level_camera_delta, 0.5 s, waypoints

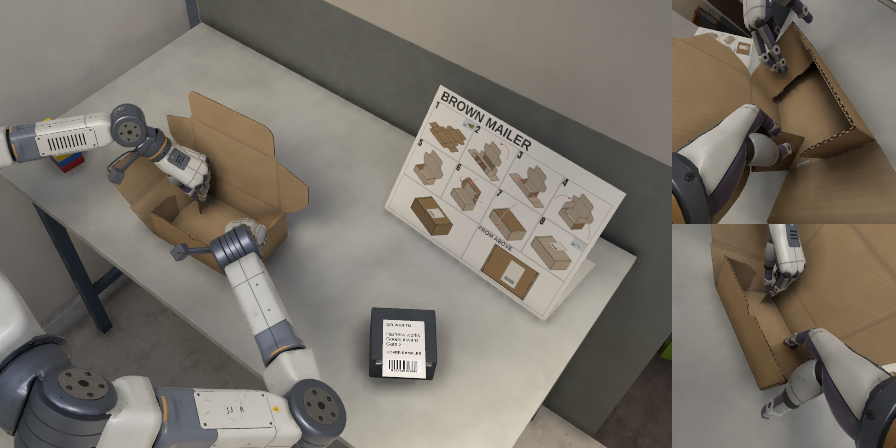R -186 1161 821, 1 100 5, -6 -5 100, 96, tips 15 -12 123, 24 106 124, 6 108 125, -9 40 66, -21 39 59. L -297 1174 1001, 9 98 19, -92 1 39, 0, tips 18 -45 123, 16 -57 126, 7 -46 60, -10 -43 56, -22 -42 50. Base. Camera 1219, 0 79 62, 100 0 0

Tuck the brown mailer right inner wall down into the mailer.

R518502506491457498499t500500500i501500501m499493502r500499499l500500500 L497519504497500503501t501474487i506530485m500501502r500500500l500501501
